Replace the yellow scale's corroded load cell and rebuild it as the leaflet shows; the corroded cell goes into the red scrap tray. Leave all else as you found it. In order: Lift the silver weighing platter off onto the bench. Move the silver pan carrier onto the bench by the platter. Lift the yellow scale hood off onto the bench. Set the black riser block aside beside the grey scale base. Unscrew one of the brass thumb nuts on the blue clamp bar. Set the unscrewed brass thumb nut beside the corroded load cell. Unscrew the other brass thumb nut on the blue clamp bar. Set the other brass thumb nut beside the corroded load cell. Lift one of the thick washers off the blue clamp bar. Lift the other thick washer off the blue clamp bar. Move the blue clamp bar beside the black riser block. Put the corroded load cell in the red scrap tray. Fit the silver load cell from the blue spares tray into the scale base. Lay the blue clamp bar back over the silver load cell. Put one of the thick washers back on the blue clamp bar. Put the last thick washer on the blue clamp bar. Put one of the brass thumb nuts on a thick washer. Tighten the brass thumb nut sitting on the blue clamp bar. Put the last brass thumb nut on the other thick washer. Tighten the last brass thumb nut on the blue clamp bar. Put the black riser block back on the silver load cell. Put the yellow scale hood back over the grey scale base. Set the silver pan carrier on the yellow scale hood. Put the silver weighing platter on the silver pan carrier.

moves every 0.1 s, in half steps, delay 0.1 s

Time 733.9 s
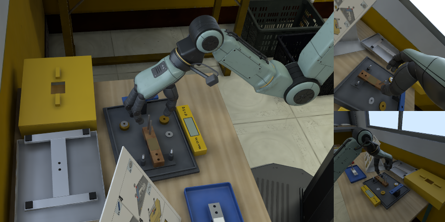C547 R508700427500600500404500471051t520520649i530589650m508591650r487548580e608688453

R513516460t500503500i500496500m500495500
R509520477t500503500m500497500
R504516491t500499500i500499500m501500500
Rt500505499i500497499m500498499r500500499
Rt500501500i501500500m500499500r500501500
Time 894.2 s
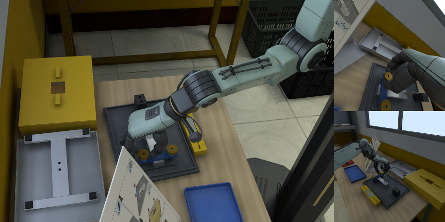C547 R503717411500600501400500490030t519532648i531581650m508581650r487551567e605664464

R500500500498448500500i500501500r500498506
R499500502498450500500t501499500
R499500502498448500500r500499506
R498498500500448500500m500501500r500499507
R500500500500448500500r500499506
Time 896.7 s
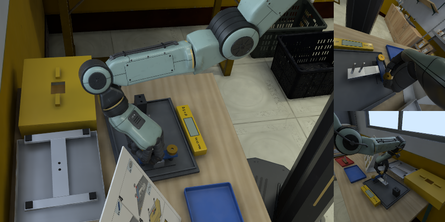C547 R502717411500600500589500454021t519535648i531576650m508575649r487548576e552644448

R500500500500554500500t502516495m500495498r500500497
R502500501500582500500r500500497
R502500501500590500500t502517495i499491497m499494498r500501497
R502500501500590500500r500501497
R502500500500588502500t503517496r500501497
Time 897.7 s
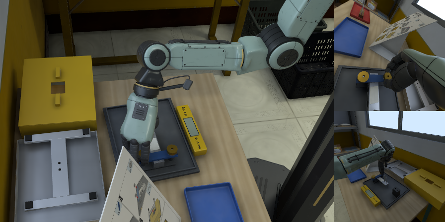C547 R503717411501600500461500408020t518536648i530575650m508575649r487550568e592663463

R502500500500560502500
R504500499500556502500
R503500497500556502500
R503500497500556502500
R503498497500554502500
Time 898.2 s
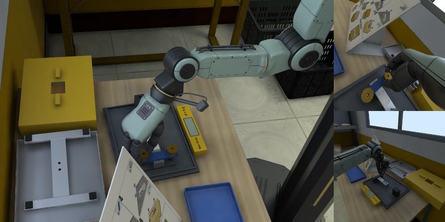C547 R503717411501600499418500442020t518536648i530576650m508575649r487551567e604664465

R501498498500552502500
R501500498500550500500
R501500498502550500500
R501498498502552500500
R501498498502554500500
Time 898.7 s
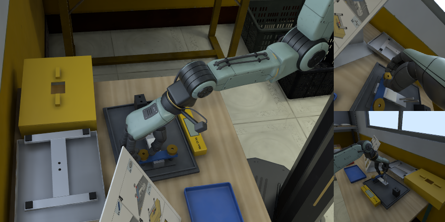C547 R503717411501600499401500488020t518536648i531576650m508575649r487551567e606664464

R501500498502554500500
R501500498500558500500
R501498498502564500500
R501498496502564500500t504514496m500495498
R501500496502548500500t501506499i499496499m500498499
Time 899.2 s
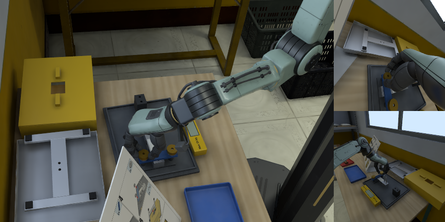C547 R503717411500600499411500545020t519536648i531576650m508575649r487551567e598663457

R501500498502524500500t499500500i499500500m500501500
R500500498502488500500t500499500i500501500
R500500500501452498500
R500500502500434498500t501499500i500501500m500501500
R500500500498436500500t500498500i500501500m500502500
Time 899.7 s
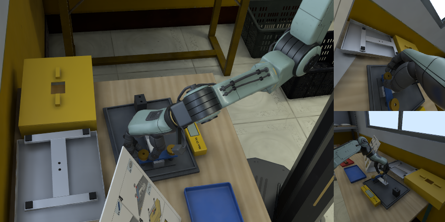C547 R503717411501600500403501526024t519535648i531579650m508577649r487551567e601664460

R500498500499442502500t500496500i500503500m500504500
R500498500499444502500t500497500
R500500500500446500500i500501500
R500500502500448500500i500500499r500498505
R500502502498448500500t501499500r500497508
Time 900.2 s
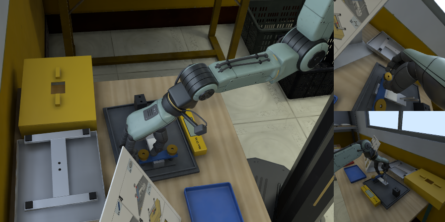C547 R503717411500600501404501472030t519532648i531581650m508581649r487551568e606664465

R500500502498448500500i500501500r500498509
R498500500498450500500r500499507
R498500500500448500500
R498500500500446500500m501501501r500500503
R498500500500446500500
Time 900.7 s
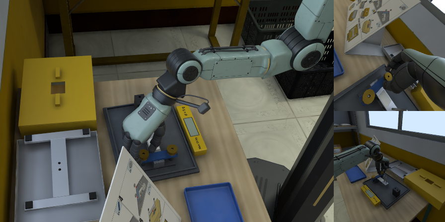C547 R503717411500600500430500429032t519531648i531582650m508581649r487548579e602664464

R500500502500444498500
R500500502500440498500
R498500500500434500500
R498500500500430500500
R498500500501422498500
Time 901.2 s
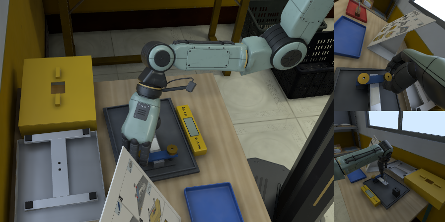C547 R503717411499600499483499401032t519531648i531582650m509582650r487548580e587661462

R498502500501416498500
R498500500501414498500
R500500500501412498500
R500498498501410498500t500502501i500496500m500496500
R500498498502410500500t500504501i500495500m500494500
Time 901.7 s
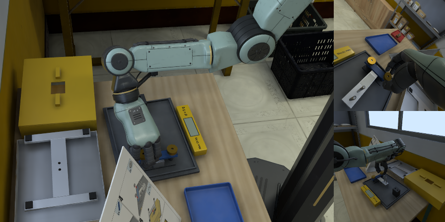C547 R502717411500600499562499422031t519531649i531581650m509581650r487548580e562651454

R500498498502420500500t500505500i500495500
R502498500503450497500t500506500i500495500m500495500
R502498501504488499500t500504498i500499499m500499499
R502500501502538500500t501510497i499496498m499497498r500500497
R502500501500576500500t502516495i499493498m499494497r500500496
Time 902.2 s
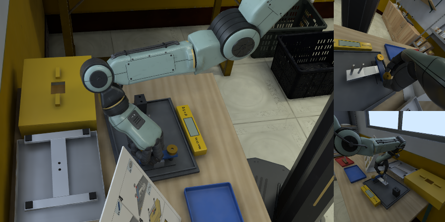C547 R502717410500600500580500441022t519534649i531577649m508575649r487548579e555647450

R503500503500588500500t503518495i499493498
R503500503500590500500i499492498m500494498r500500497
R504500501500590500500r500500497
R504498501500590500500m500493498r500500497
R504498501500586500500m500494498r500501497
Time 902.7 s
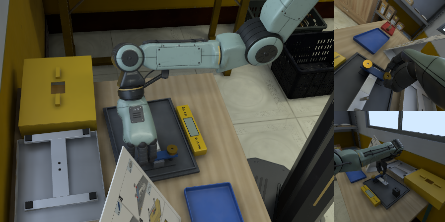C547 R502717411500600500508500400020t518536648i530576650m508574649r487549573e578659460

R506500501500580500500t504517495r500501497
R506498499500574500500
R506498499500570502500r500501497
R506498499500564502500
R505498497500558502500
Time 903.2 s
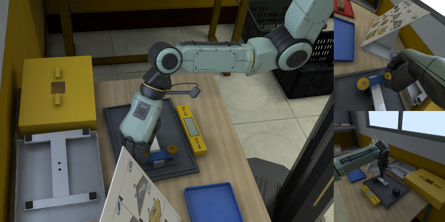C547 R502717411501600500442500418020t518536648i530576650m508574649r487550569e598664464

R505498497500556500500r500501498
R505498497500554500500
R503498497500554502500
R503498497500552502500
R503498497500552500500
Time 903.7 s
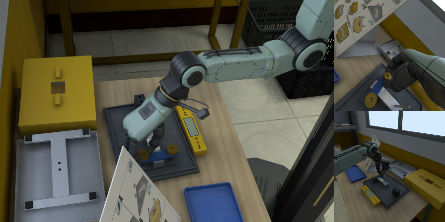C547 R503717411500600500409500457020t518536648i530576650m508575649r487551567e606664465

R503498495500552500500t505517496m499493497
R503498495500554500500
R503498495502554500500
R503498495502554500500
R501498496500558500500
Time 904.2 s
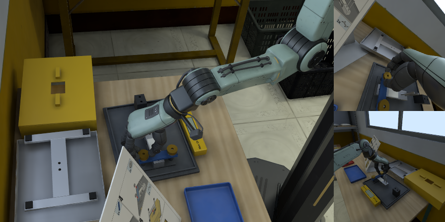C547 R503717411500600500400501507019t519537648i531577650m507575649r487551567e604664463

R501498494500562500500t504515495i499490497
R501498494502566500500
R499498494502554500500t502507498i499495499m500497499
R499498494502530500500t500500501i499500500m500500501
R499498496500494500500t500499500i500501500m500501500
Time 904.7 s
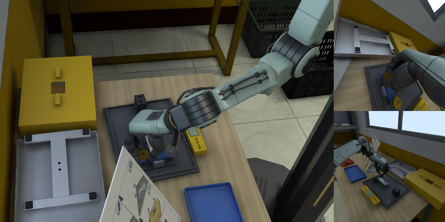C547 R503717411500600500416500554021t518536649i530577650m507575650r487551567e596663455

R500500498500458500500i500501500
R500500500500438500500t501500500i500501500m500501499
R500498500500436500500t500499500i500501500m500501500
R500498500498440500500t500496500i500504500m500504500
R500500500499444502500m500504500
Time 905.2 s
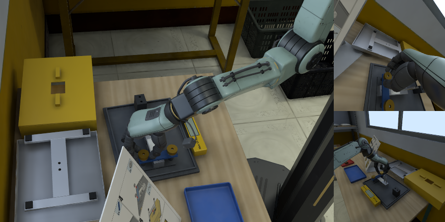C547 R503717411501600500400501505026t519534649i530580650m507578650r487551567e604664463

R500500500499446502500i500502500
R500498500498448500500i500499500r500499504
R500500502498448500500r500497507
R500500502500448500500m501500500r500497508
R499500502500450500500t501499500r500499507
